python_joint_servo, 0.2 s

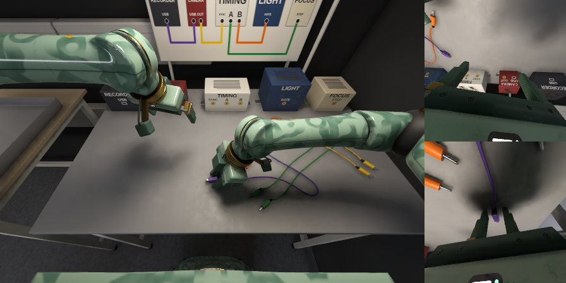R joints 85 31 -96 120 95 -71 12, 368 -9 16, -4 41 -91, -99 -14 -2, 32. L joints 113 38 -99 121 101 -90 97, 496 112 158, 41 -10 -90, 26 97 1, 110. Torso joints 285. Base. Head 0 52. Camera 163 0 463, 61 0 -79, 0 -100 0
right.servo_j([1.489, 0.548, -1.681, 2.102, 1.652, -1.242, 0.201])
right.gripper.move(0.032)
left.servo_j([1.967, 0.669, -1.722, 2.104, 1.766, -1.567, 1.689])
left.gripper.move(0.110)
torso.move(0.285)
base.move(0.000, 0.000, 0.000)
head.move(0.001, 0.909)

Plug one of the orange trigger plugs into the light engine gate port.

right.servo_j([1.526, 0.580, -1.664, 2.133, 1.706, -1.256, 0.191])
left.servo_j([1.967, 0.668, -1.722, 2.105, 1.766, -1.567, 1.690])
